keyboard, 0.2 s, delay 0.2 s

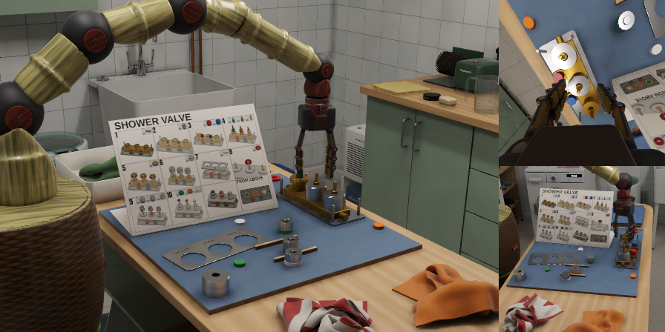R 181 631 1817, 0 100 0, -99 0 -17, 67. Base. Camera 755, 0 32 95, 100 -1 0

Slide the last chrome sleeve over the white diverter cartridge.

> a21 r12 s39 z6
